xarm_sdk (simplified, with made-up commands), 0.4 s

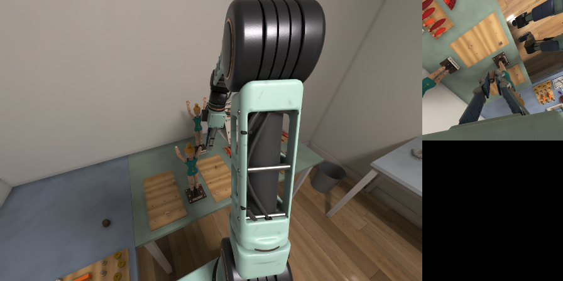R 475 -109 304, 4 15 -99, -96 26 0, 15. Base. Camera -3 100 766, 70 -32 -64, -41 -91 0
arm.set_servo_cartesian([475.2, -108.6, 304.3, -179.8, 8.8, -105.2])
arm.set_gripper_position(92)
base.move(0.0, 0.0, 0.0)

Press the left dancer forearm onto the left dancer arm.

arm.set_servo_cartesian([460.1, -69.3, 379.7, -180.3, 8.9, -105.2])
arm.set_gripper_position(0)
